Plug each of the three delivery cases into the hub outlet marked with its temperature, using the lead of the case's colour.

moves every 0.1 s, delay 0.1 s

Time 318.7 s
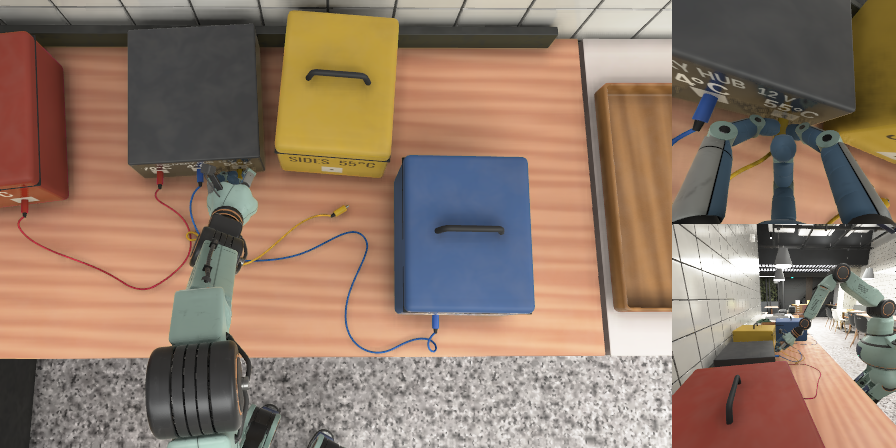C579 R451783330503568573599508489012t500486639i501508645m518489596e460669235

hold
Rt500493500i506503502
Ri508498501
Rt500493500i509495500
R500500500t500493500i509495500
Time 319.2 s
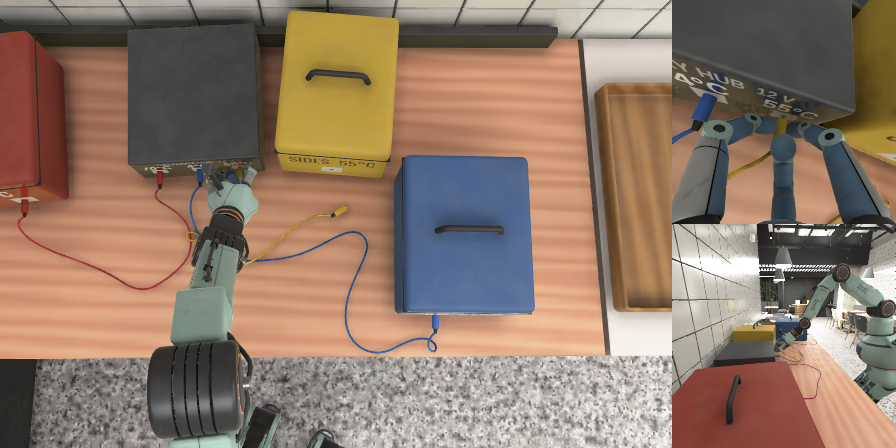C579 R451783330503569573599508489017t500481639i506508646m518489596e460669235

Rt500493500i509496501
Rt500492501i507499502
Rt500493501i503502503
Ri497504501
Rt500498500i492506501
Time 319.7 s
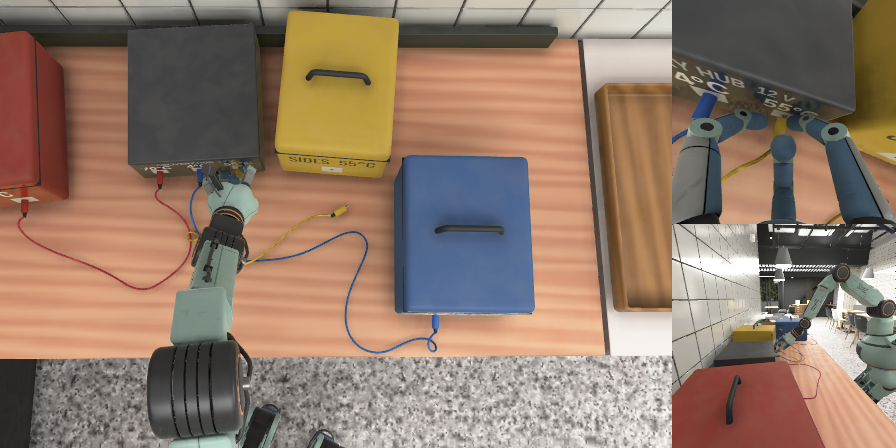C579 R451783330503569573599508489026t500470640i512505647m518489596e460669235

Ri491505500
Rt500501499i497500499
Ri502496499
R501500500500499499500i505496499
R504501498499496498500i504497500
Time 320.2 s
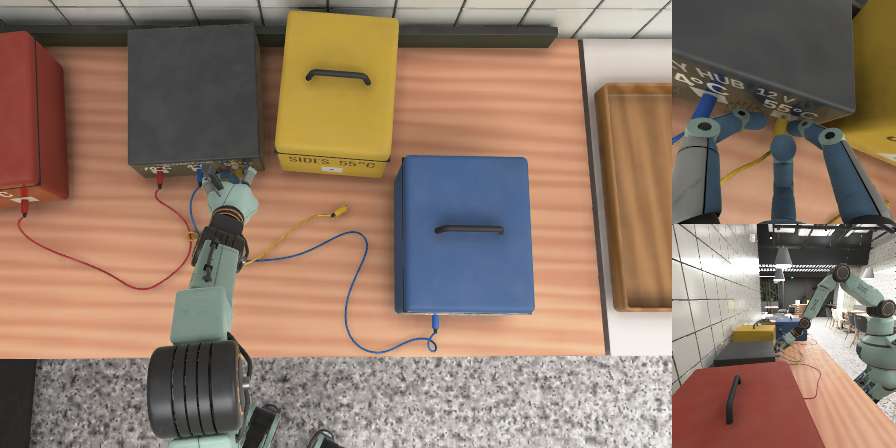C579 R451783330503569573599507489025t500470639i507508646m518489596e460669235

R507502496498492497500i503498501
R505503496499494497500
R501504497t500501500
hold
hold
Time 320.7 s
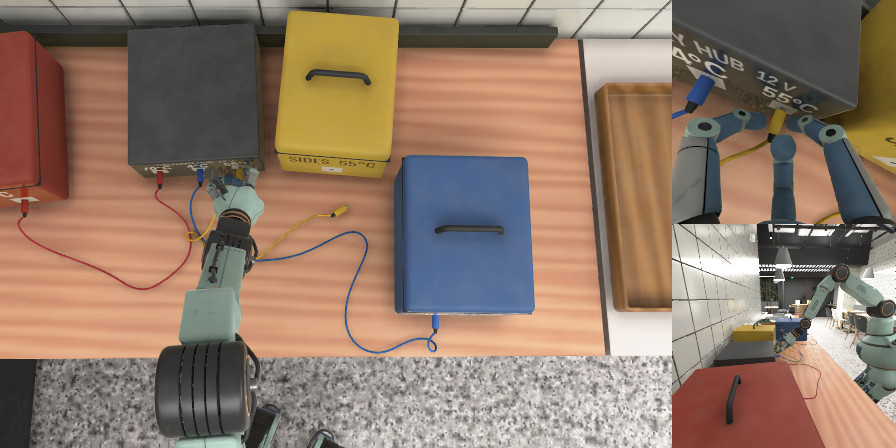C579 R453785328500570572600503497025t500471639i511506647m518489596e462669235

hold
Ri492496496
hold
Ri493496496
hold
Ri497498498
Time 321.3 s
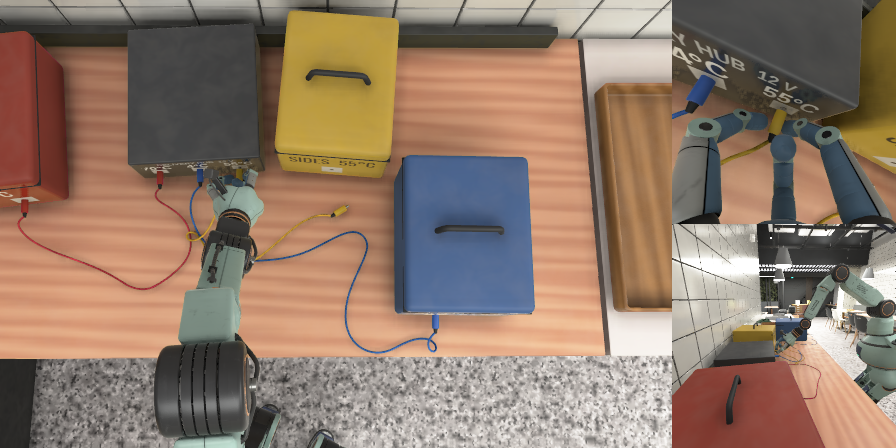C579 R453785328500569572600503497020t500471639i504502644m518489596e462669235

Ri496497497
Ri495497497
Ri496497497
hold
Ri501499500
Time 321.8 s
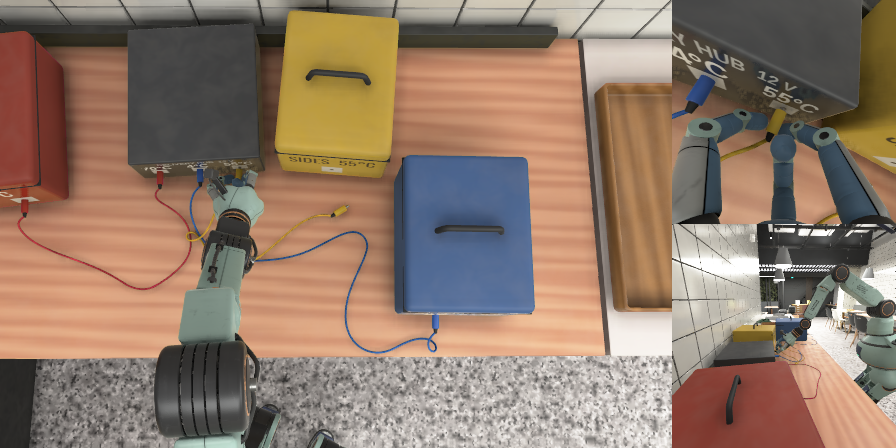C579 R453785329500569572600503497017t500471639i499500641m518489596e462669235

Ri504500502
Ri507502504
R500500500t500511498i508503504
Rt500511500i507503504
Rt500511499i501501501
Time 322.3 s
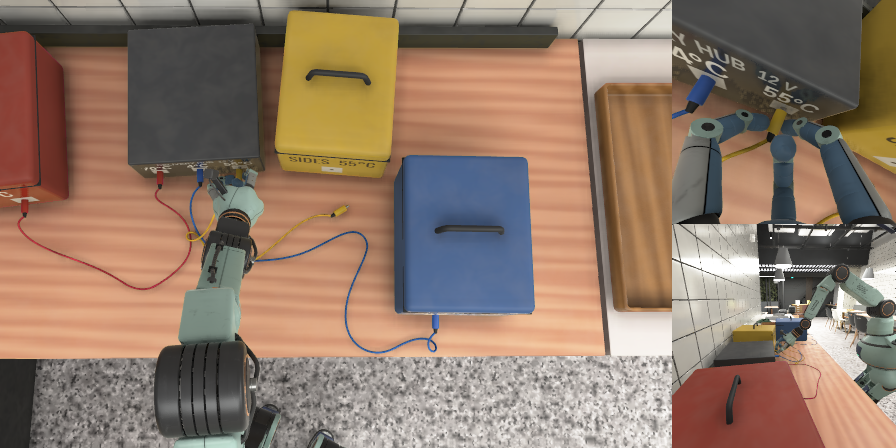C579 R453785328500570572600503497018t500476639i506503645m518489596e462669235

Rt500512497i496497498
Rt500514494i491493494
Rt500514494i492492494
Rt500513494
hold
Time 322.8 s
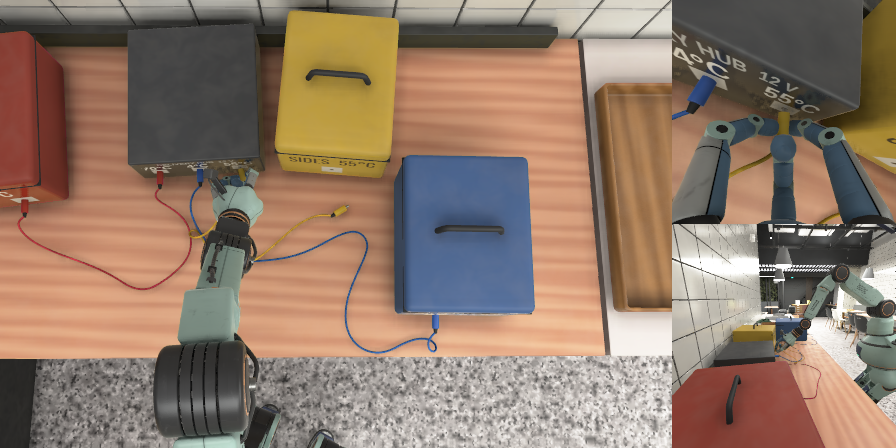C579 R453785329500569572600503497014t500486638i506508646m518489596e462669235

Rt500510495
hold
hold
R500500500500501500500
R498500500500502500500
R497500501500503500500
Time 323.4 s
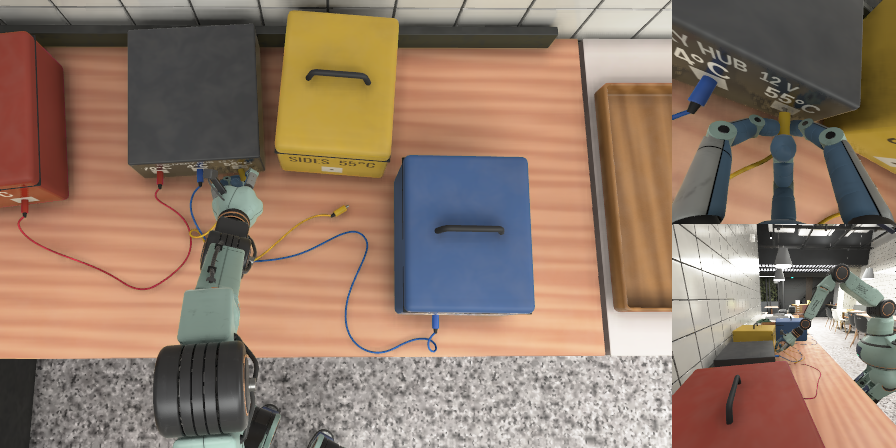C579 R453785328500570572600503497014t500487638i507509646m518489596e462669235

R497500501500503500500
R498500501500503500500
R498500500
R499500500500501500500
hold
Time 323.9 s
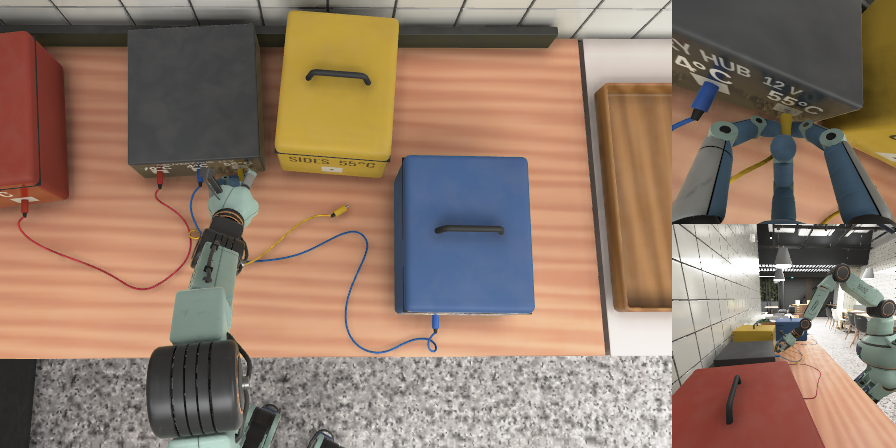C579 R451784329504569572600503492013t500488638i505511646m518489596e460669235

hold
R499499502500496500500
R499499503500493500500
R499499503500498500500
R498500503500506500500
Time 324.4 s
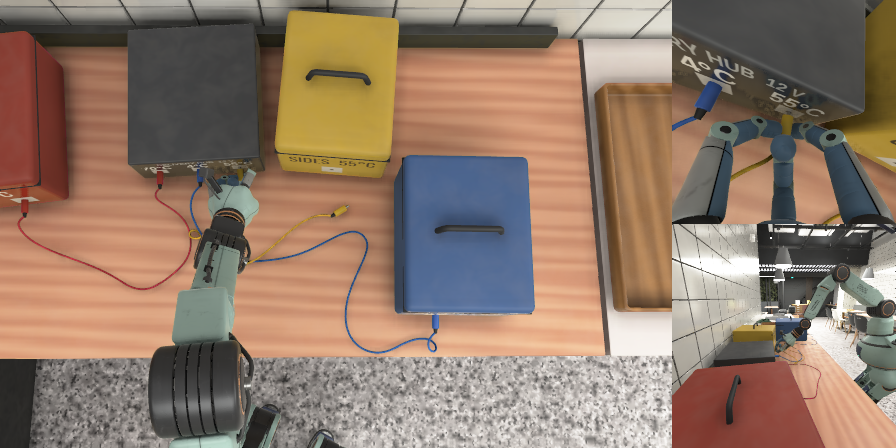C579 R451784329500570572600503497013t500489637i504512645m518489596e461669235

R497500502500510500500
R497500502500509500500
R500500502500502500500
R502500502500494500500
R503500502500490500500
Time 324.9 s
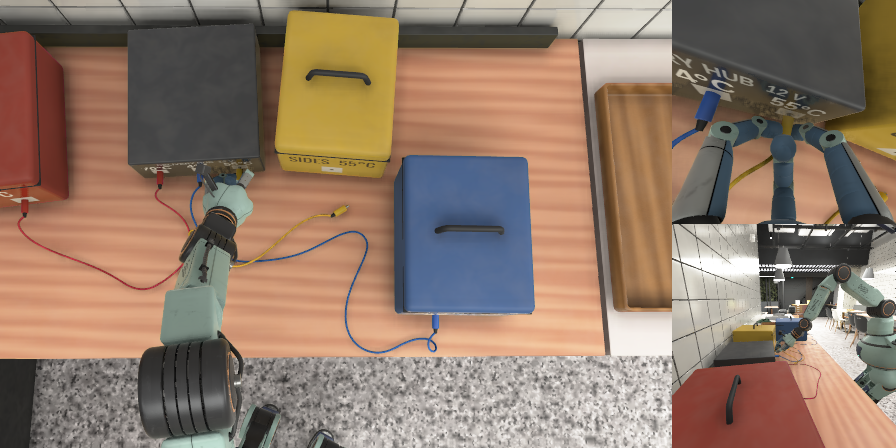C579 R450784329507570571599503487013t500489637i503512645m518489596e458669236

R503500502500491500500
R501500502500498500500
R499500502500506500500
R497500502500510500500
R497500502500509500500
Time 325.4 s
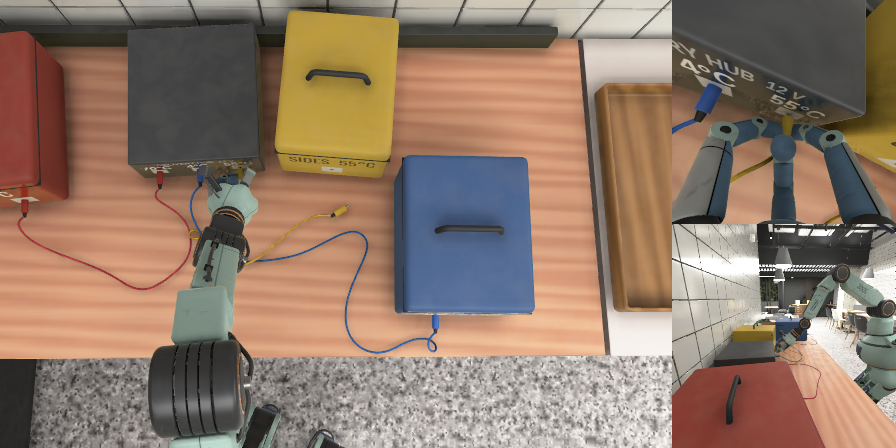C579 R451784329503570571600503493013t500489637i503512645m518489596e460669236

R500500502500502500500
R503500502500494500500
R504500502500490500500
R503500502500491500500
R501500502501499500500
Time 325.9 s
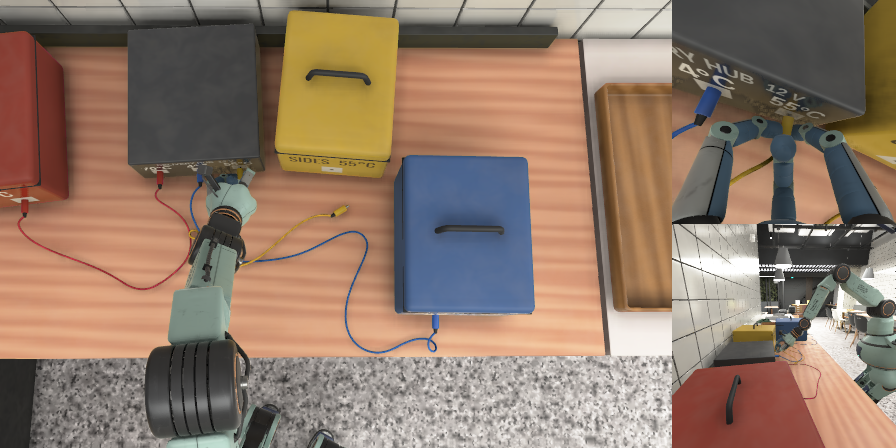C579 R451784329502570571600503494013t500489637i502512645m518489596e460669236

R499500502501506500500
R498500503500510500500
R498500503500510500500
R500501502500502500500
R502501502500495500500
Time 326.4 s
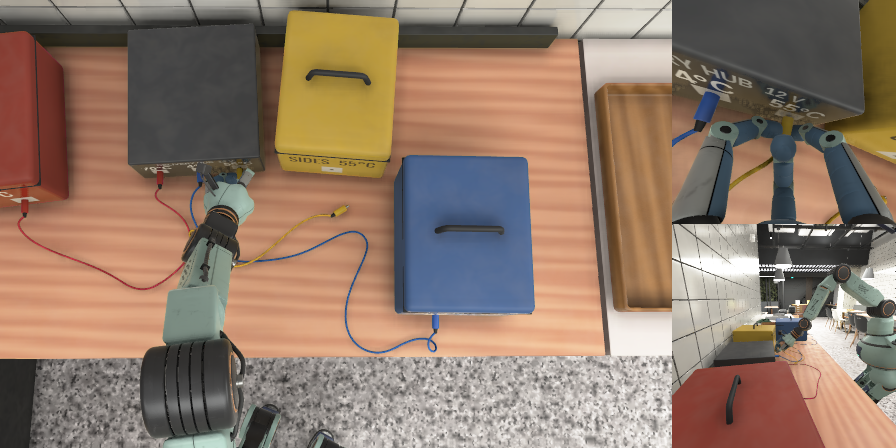C579 R450784330508570571599503486013t500489637i502512645m518489596e458670236

R502500501500495500500
hold
hold
R501500502500497500500
R502501502500494500500
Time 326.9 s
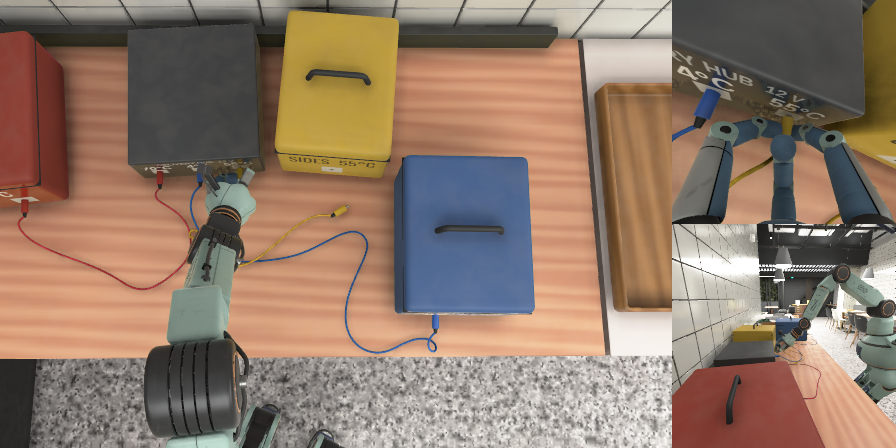C579 R450784330504570572600503491013t500489637i502512645m518489596e459669236

R502500502500492500500
R502500503500491500500
R501500503500498500500
R499500503500506500500
R498500503500509500500
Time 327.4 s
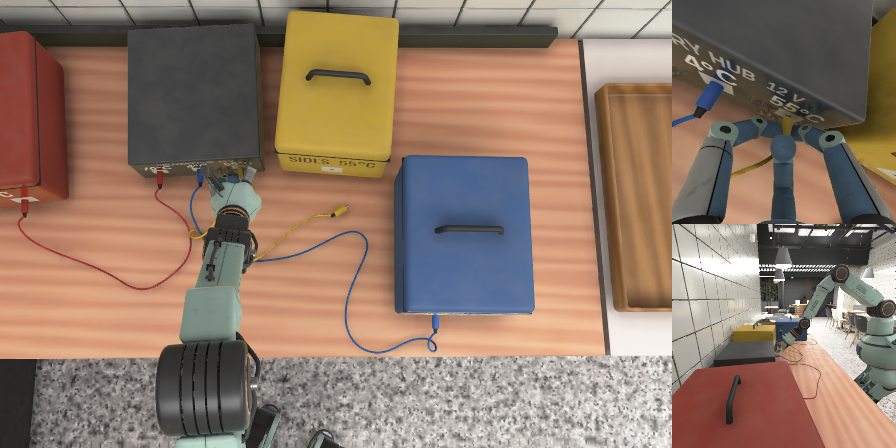C579 R451784330497570571600503501013t500489637i501512645m518489596e462669236

R498501503500509500500
R500501503501502500500
R502500503501494500500
R503500502500491500500
R503500502500491500500
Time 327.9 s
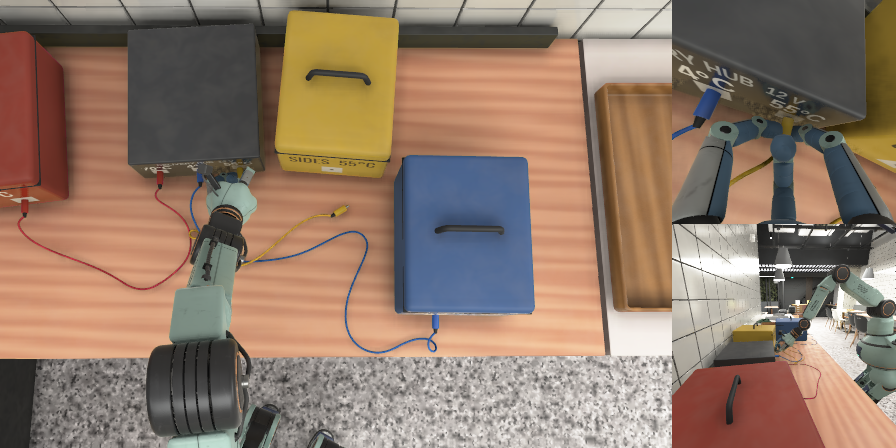C579 R450784330501570572600503495013t500489637i501512644m518489596e460670236

R501501503500498500500
R499501503500506500500
R498500503500510500500
R498500503500509500500
R500500502500502500500
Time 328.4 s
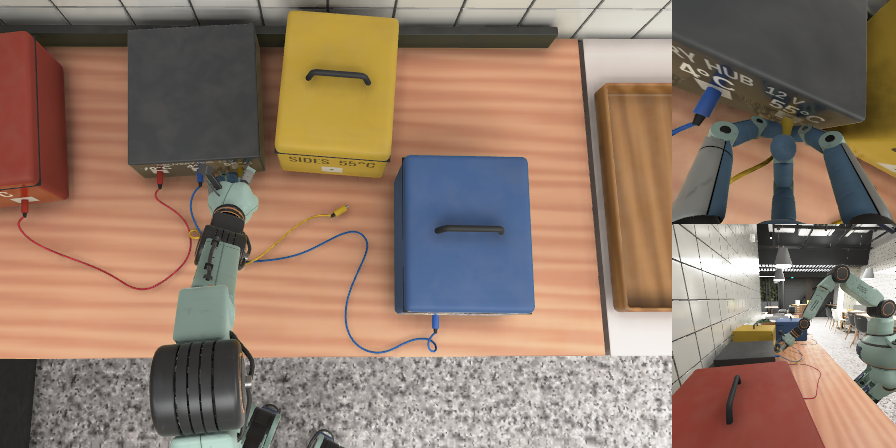C579 R450784330502570572600503495013t500489637i501512644m518489596e460670236

R502501502500495500500
R503501503500491500500
R502500503500491500500
R501500503500498500500
R499501503500506500500
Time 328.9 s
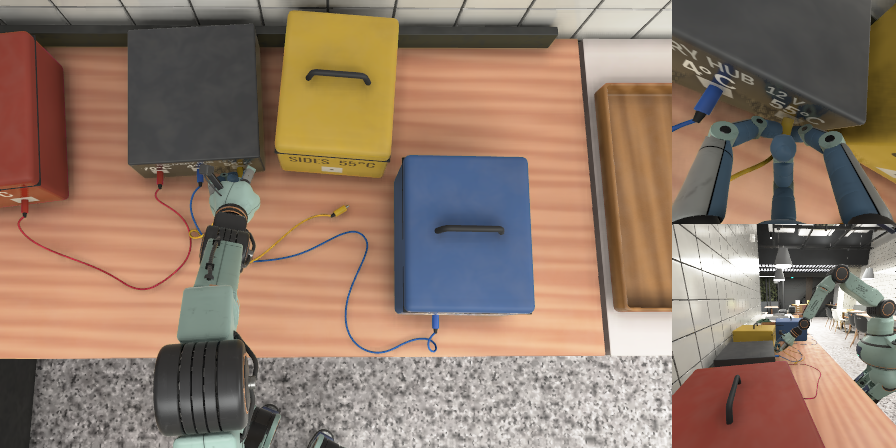C579 R451784331496570571600503502013t500489637i500512644m518489596e462669236

R498501503500509500500
R498501503500509500500
R500500502500502500500
R502500502500495500500
R502501502500495500500
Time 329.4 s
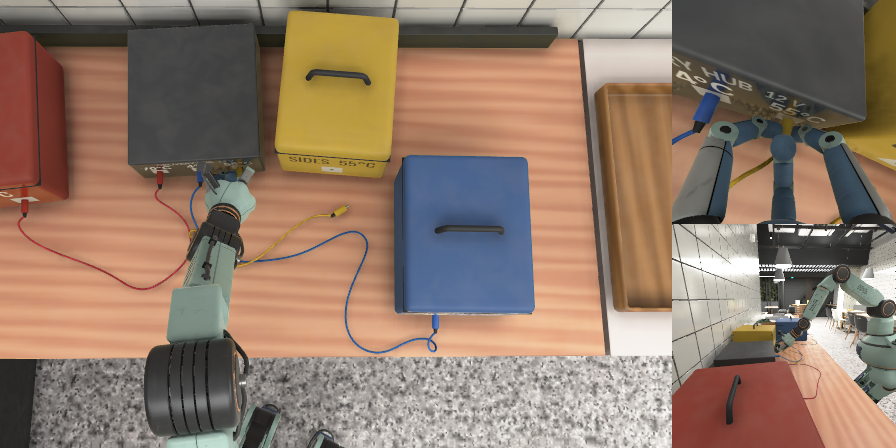C579 R450784331503570571600503492013t500489637i500512644m518489596e459670236

hold
hold
R501500503501496500500
R502500503501495500500
R500500503500502500500
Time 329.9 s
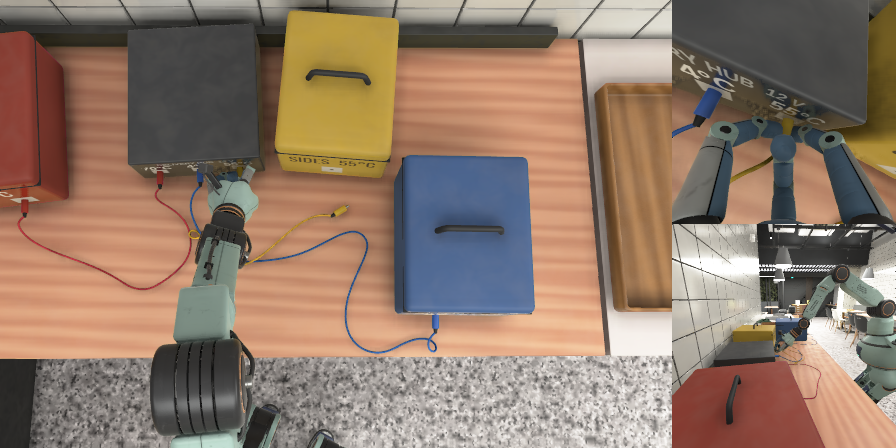C579 R450784331498570572600503499013t500489637i500512644m518489596e461670236

R498501503500509500500
R499501503500506500500
R501501503500498500500
hold
hold
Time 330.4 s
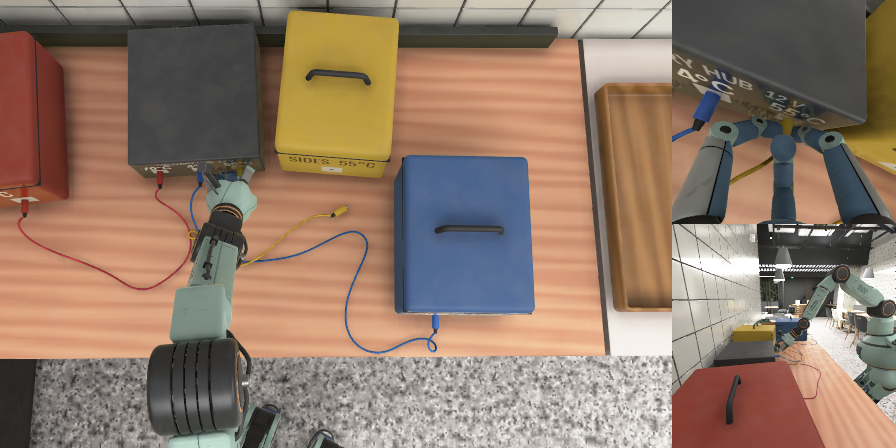C579 R450784331501570572600503495013t500489636i500512644m518489596e460670236

hold
R501500499
R502500495
R501501496
hold
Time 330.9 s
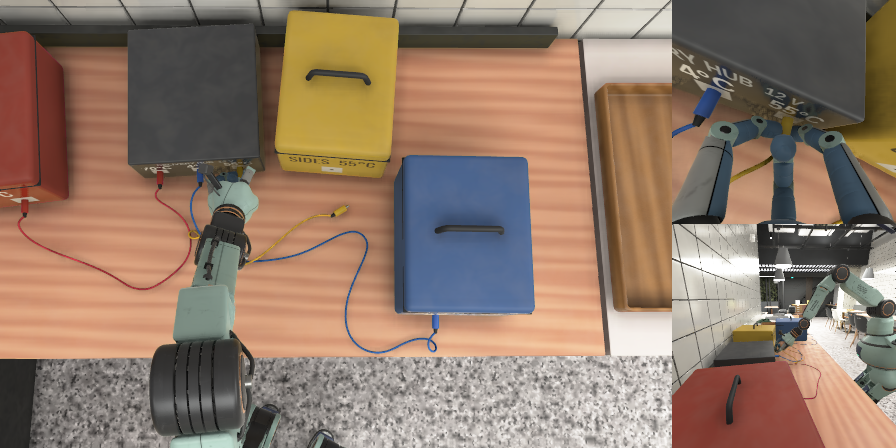C579 R451784330500570572600504496013t500489637i501512645m518489596e461669236

hold
Rt500492500i504502500
Rt500493500i506500500
Rt500493500i509495500
Rt500493500i510496502
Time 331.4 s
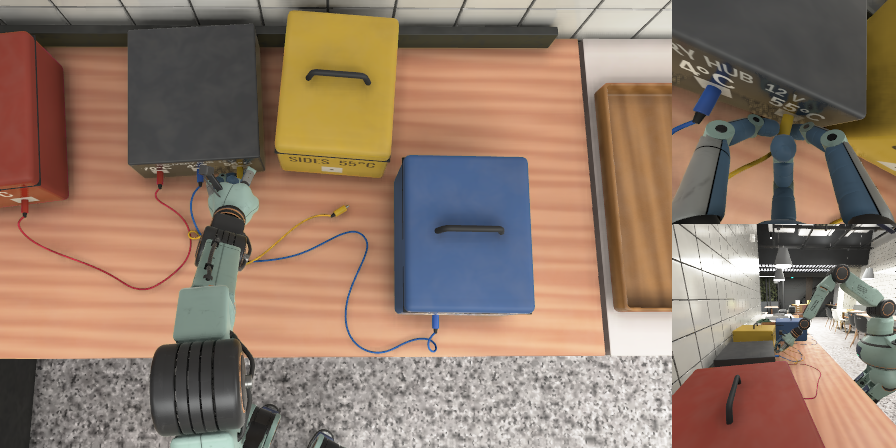C579 R451785330500570572600504496017t500484637i505512645m518489596e461669236

Rt500492501i509495502
Rt500491501i506494502
Rt500491502i500493501
Rt500494501i498493500
Ri496495500
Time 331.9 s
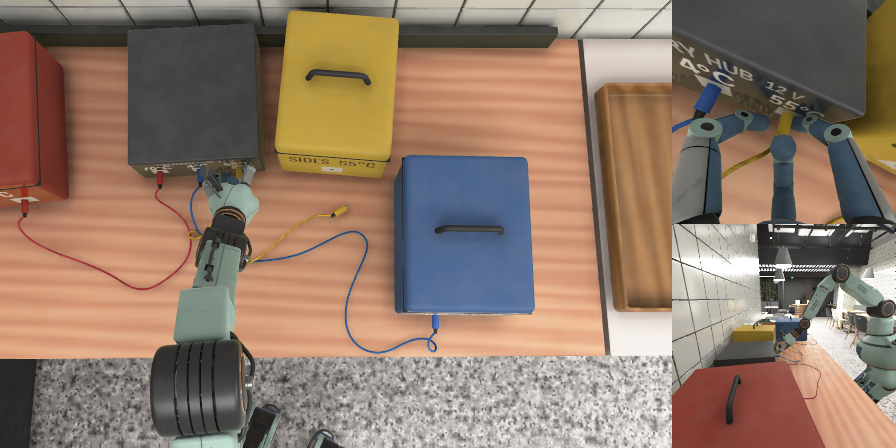C579 R451784329500570572600504496027t500472639i513509647m518489596e461669236

Ri493495498
Ri491496496
R499501500i490497495
Ri492498496
R503499498i496497497
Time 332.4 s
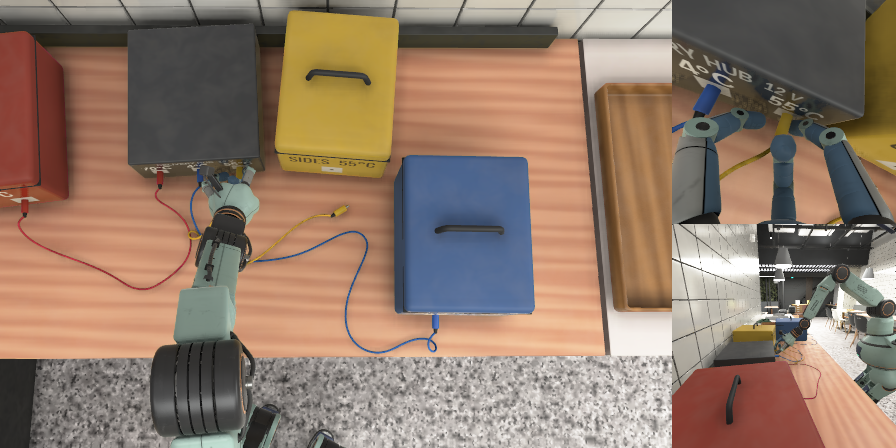C579 R451784330500570572600504496026t500469639i506510646m518489596e461669236

R506496496i501496498
R505488493i506496499
R503482490500502500500i506500502
R506482485500507500500
R510487482500512499500t500501500i502501502
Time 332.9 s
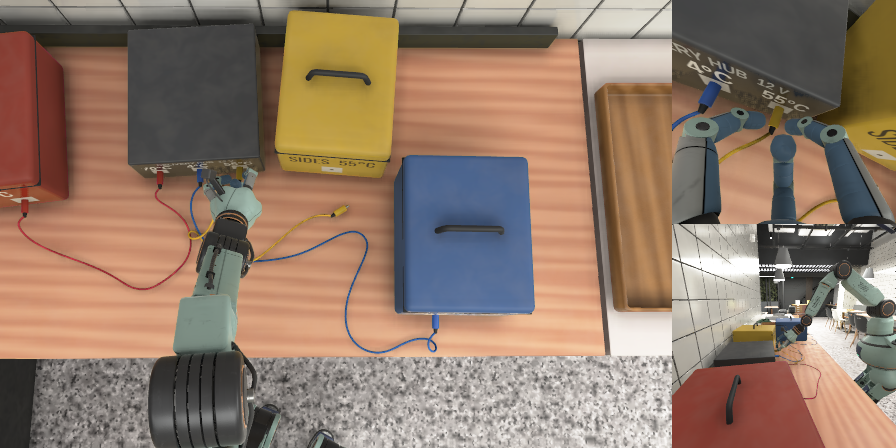C579 R453779326502570572600504494025t500469639i509506645m518489596e462664232

R513492484500515499500
R515497487500517499500
R516499490500518498500
R516500491500518498500
R517500491500518498500
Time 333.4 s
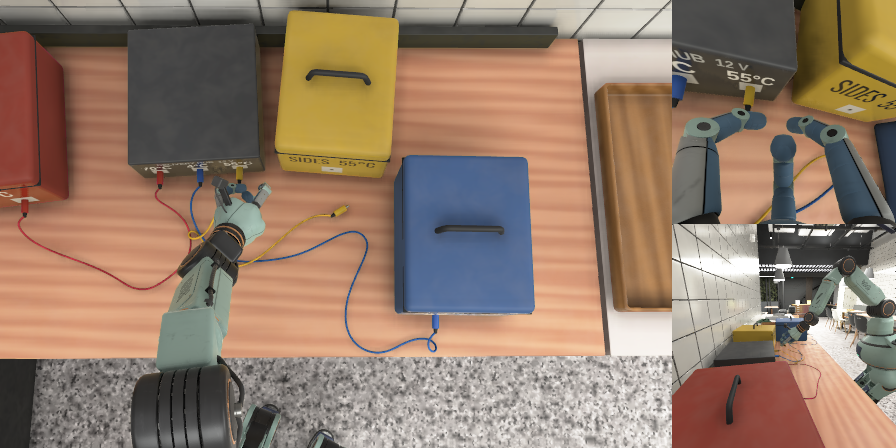C579 R462775319524569568594502465026t500470639i510507646m518489596e459660229

R519500491500518498500
R521502490500518498500
R523505490500517497500
R525507490499518497500
R527509491499518497500
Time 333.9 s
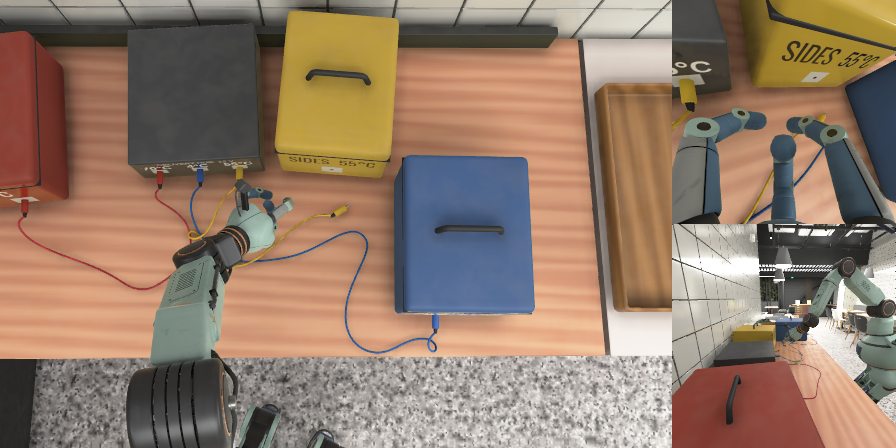C579 R474777313548568556577499436026t500470639i510506646m518489596e457662230

R529511492499518497500
R531513494500518498500
R534513497500518499500
R536513500500517499500
R533512503500514499500
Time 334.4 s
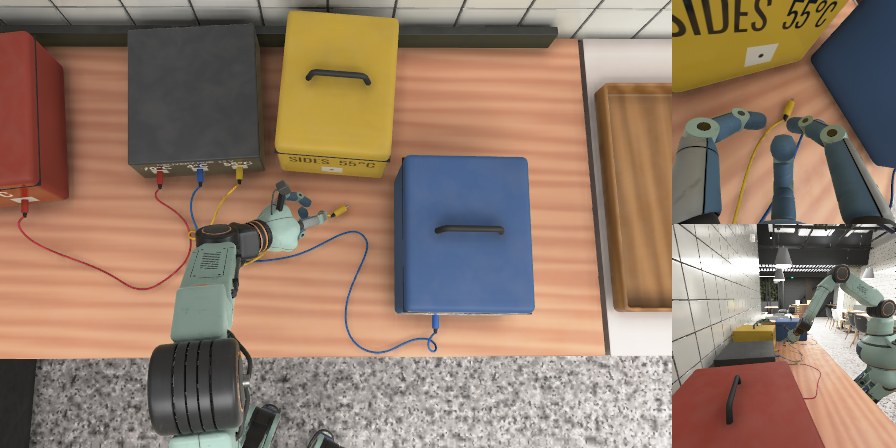C579 R492783309565567536551496414026t500470639i510506646m518489596e460670236

R527510504500510500500
R515505502500506500500
R504501500
R500500500
hold
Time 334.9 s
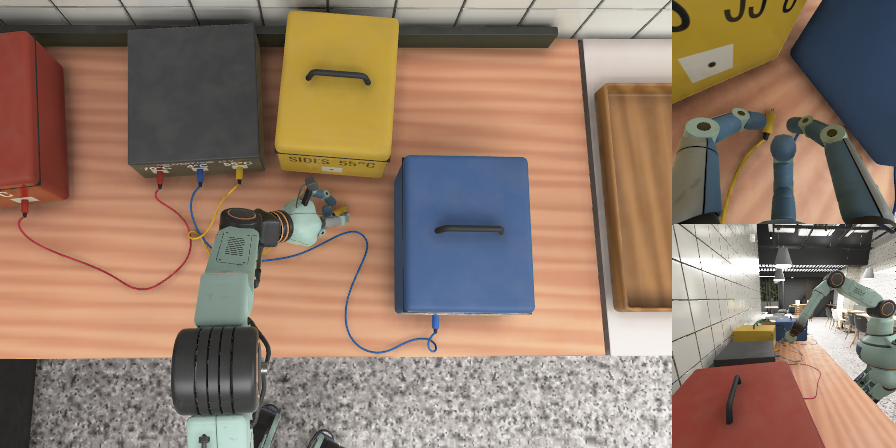C579 R501787310570566527539496408026t500470639i510506646m518489596e464676240

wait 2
Rt500496500i492495496
hold
Rt500497500
hold
Ri499499500
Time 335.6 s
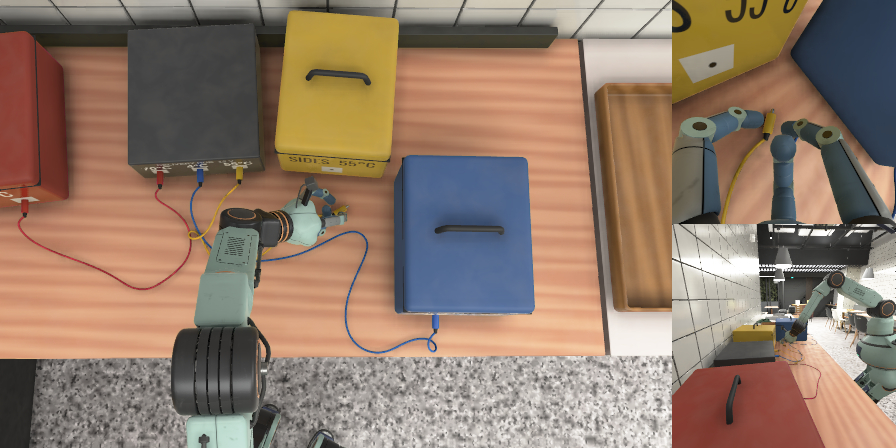C579 R501787310570566527540496408023t500466639i503502643m518489596e464676240

hold
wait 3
R504507499501500501500
R507514499
R506515500501501501500
R502512500
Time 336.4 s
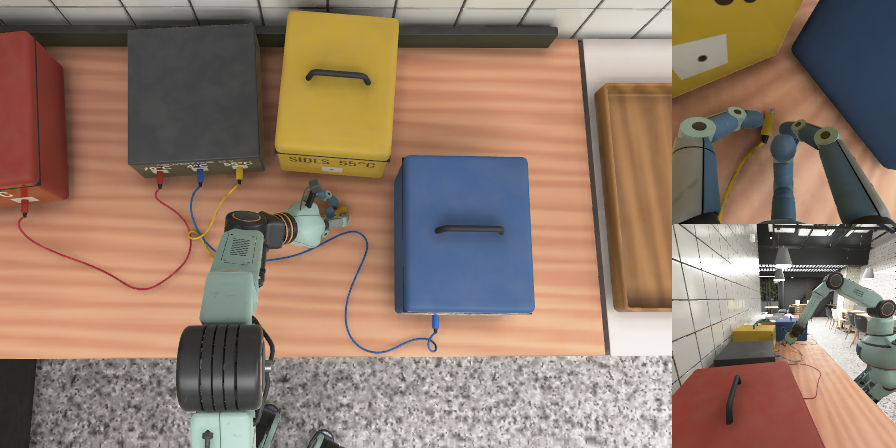C579 R503791310569567528539497408022t500466639i502501643m518489596e465678241

R500508501500500500500
R499505501
hold
R500501500
Rt500501499
Rt500500499
Rt500511497
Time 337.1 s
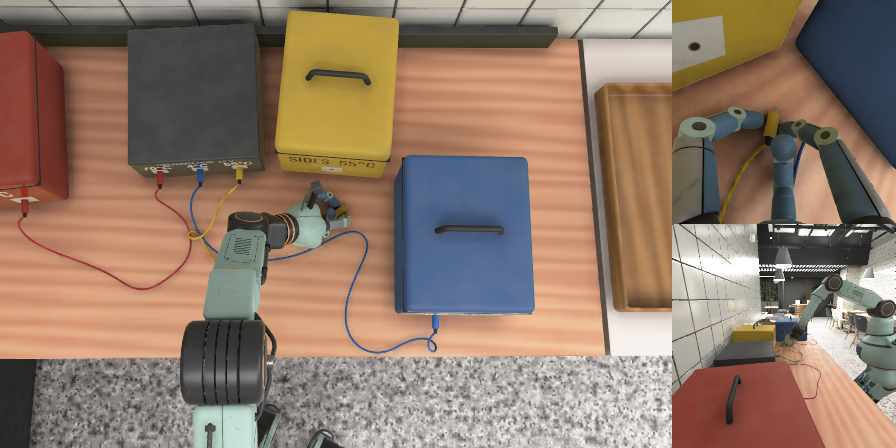C579 R503794310569567527539498408022t500467639i502501643m518489596e466681242

Rt500510501
Ri500500499
Rt500508501
Rt500510499i499500499
Rt500510498
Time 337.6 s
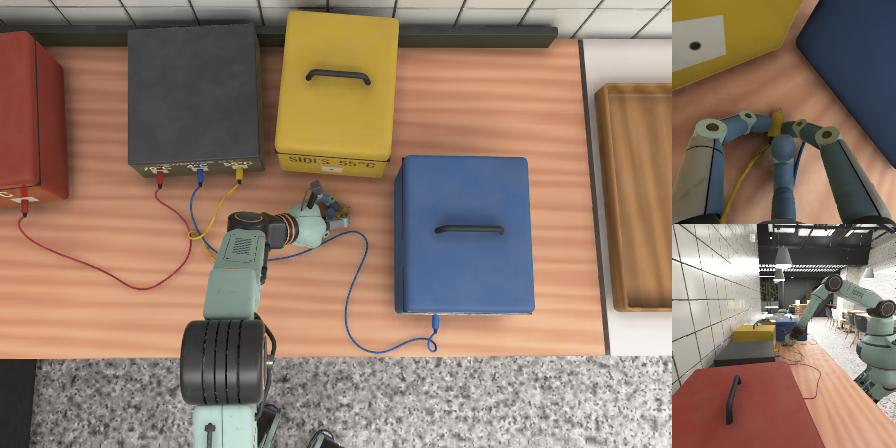C579 R503794310569567527539497408015t500478639i503503643m518489596e466681242

Ri497496498
Ri497492497
Ri497489496
hold
Ri496488496
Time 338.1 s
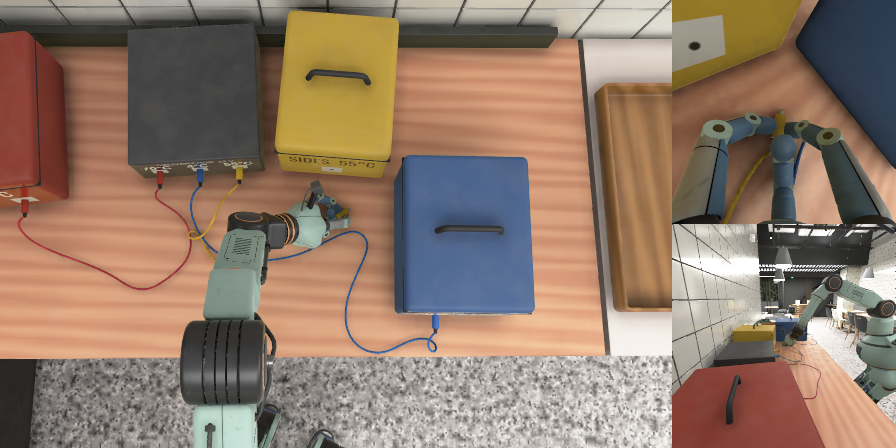C579 R503794310569567527539497408014t500482639i503505644m518489596e466681242

hold
hold
hold
R500502501
hold
hold
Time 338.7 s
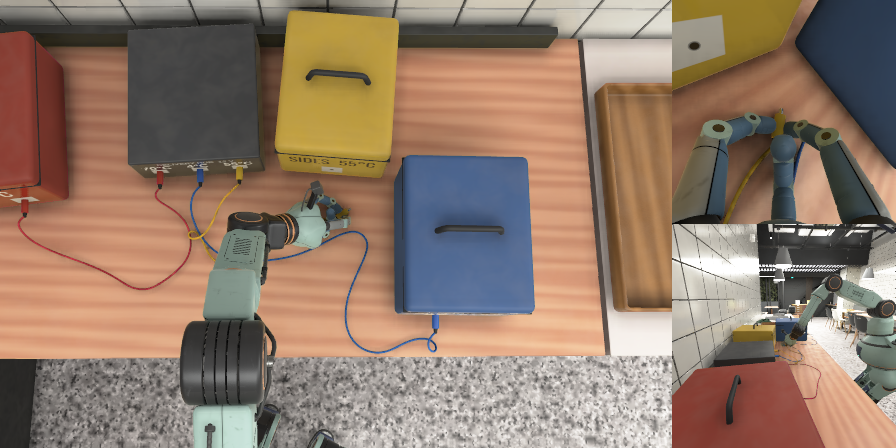C579 R503794310569567527539497408014t500481639i503504644m518489596e466681242

Rt500512495i499495497
Rt500514494i500493497
Ri501491497
Rt500514494i498489496
R501502499i494487494
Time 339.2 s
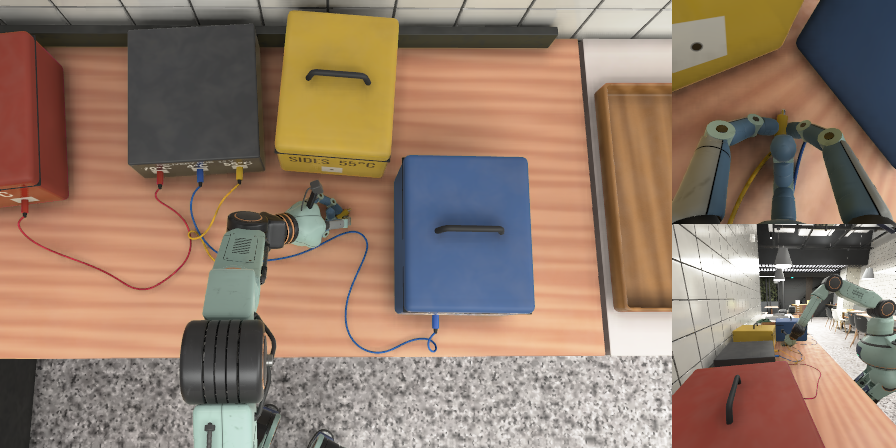C579 R503794311569567528539498408013t500485639i504508645m518489596e465681242

Rt500514494
hold
hold
hold
R500503500
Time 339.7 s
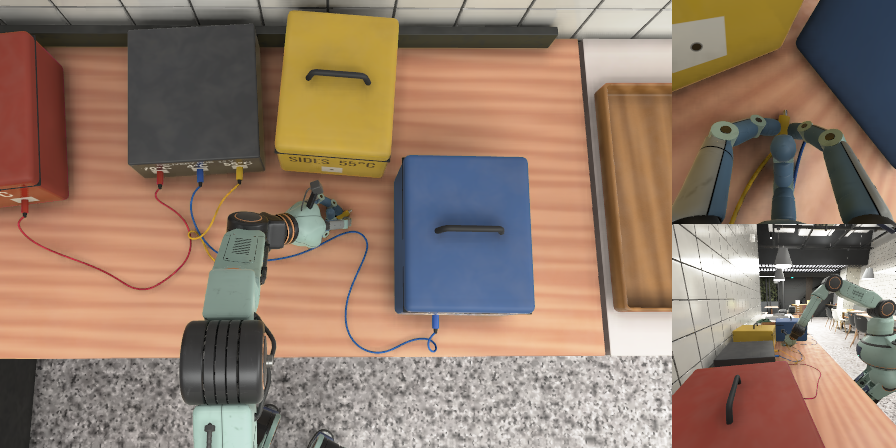C579 R503794311569567528539498408013t500487640i503509645m518489596e466681242

hold
R500501500
R500499500
R500497500
R500495500
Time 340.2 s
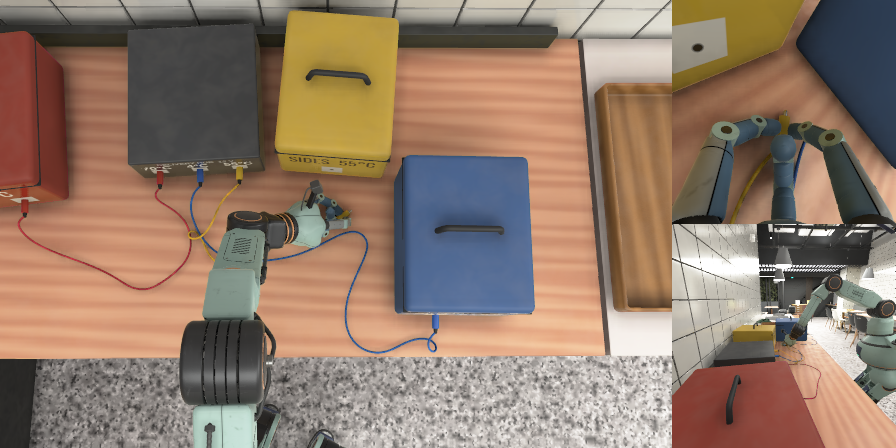C579 R503793311569567527539497408013t500488640i503510645m518489596e465681242

R500491500
R500488500
R500491500
hold
hold
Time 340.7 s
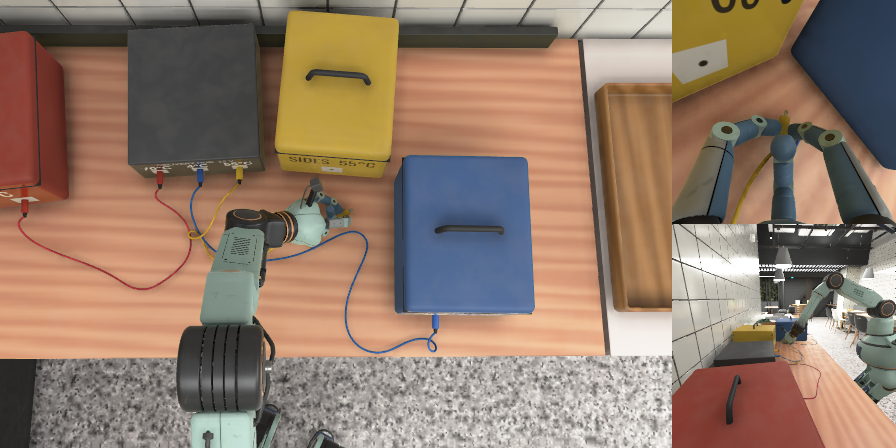C579 R503789310569567527539497408013t500488640i503510645m518489596e466678241

hold
R499497502501493501500
R498493504501486501500
R498492504501483502500
R497493505501482502500
R497494505501483502500
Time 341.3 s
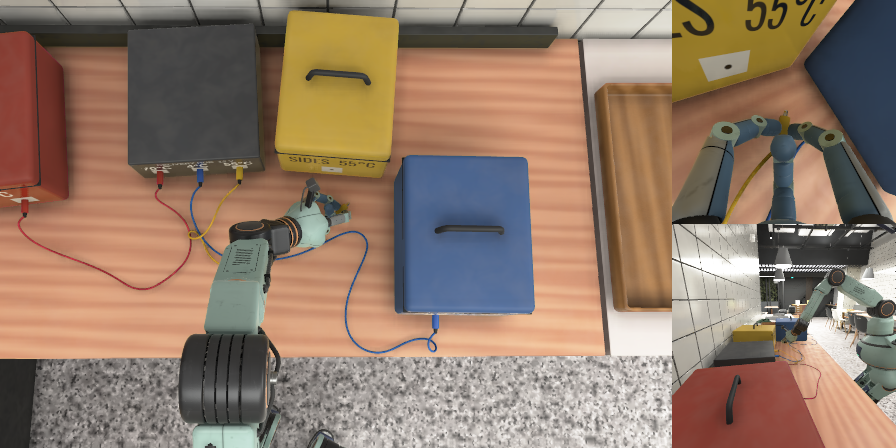C579 R502786313561568542557500418013t500488640i503510645m518489596e468673238

R497495505501483502500
R498496506501483502500
R498495507501483502500
R497496507500483502500
R498497508500483502500
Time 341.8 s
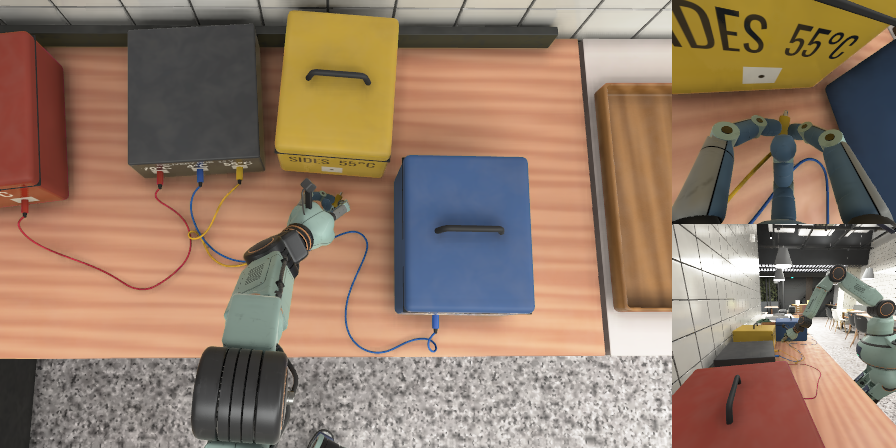C579 R500784317542569559580503440013t500488640i503510645m518489596e473667234

R498497508500483502500
R498497509500482503500
R498498510500482503500
R498499509500484502500
R499499505500490501500
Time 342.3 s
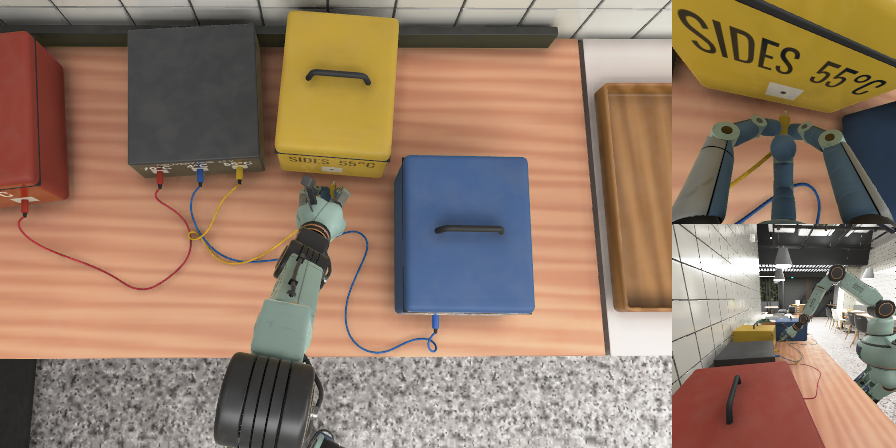C579 R498782322518570569595506468013t500488640i503510645m518489596e480665231

hold
R499500501
hold
hold
hold
R499501505501500500500
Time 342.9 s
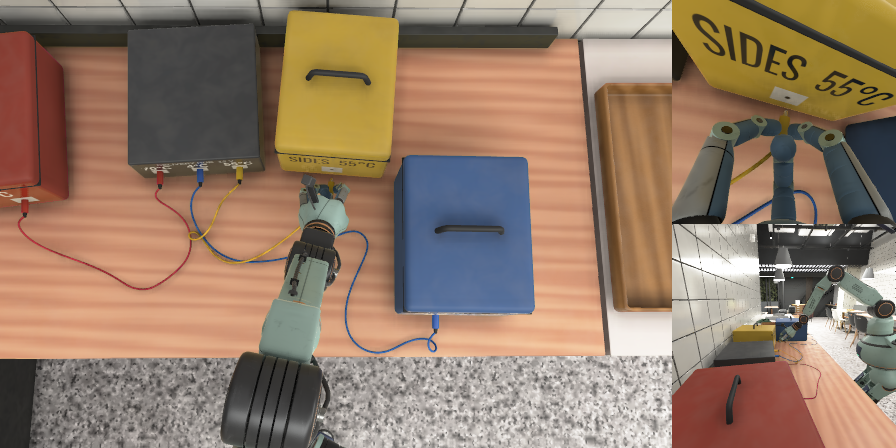C579 R497782323514570570596507474013t500488640i503510645m518489596e482665231

R499502509
R499501509501500500500
R500500506
R501500505
R501500504
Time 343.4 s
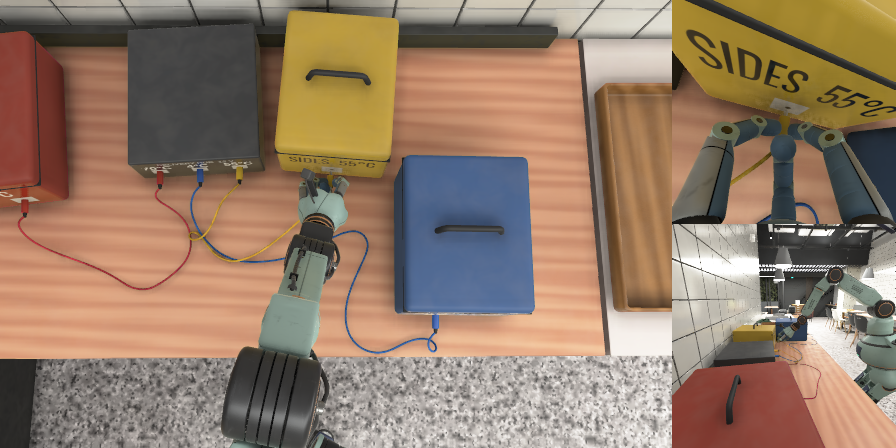C579 R497783326514569571596507474013t500488640i503510645m518489596e482667233

R500500503
R500500503
hold
hold
hold
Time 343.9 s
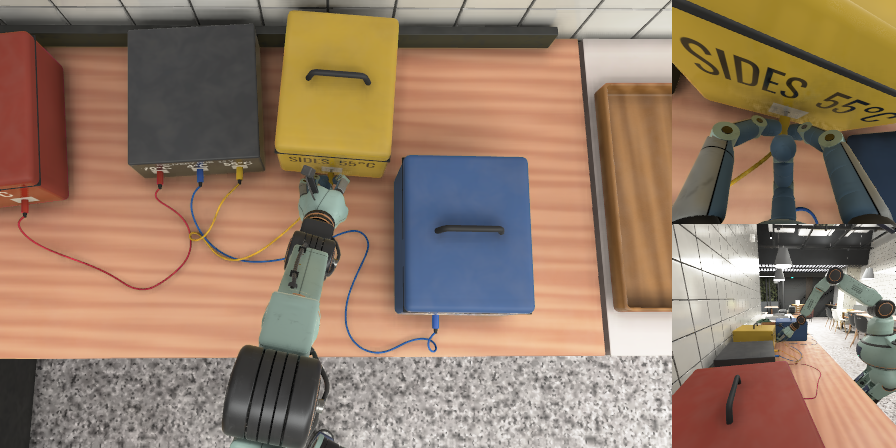C579 R497783327514569571596507474013t500488640i502510645m518489596e482668233

hold
R501500501500498500500
R501500501500496500500
R502500501500494500500
R502501502500494500500
R500501502500502500500
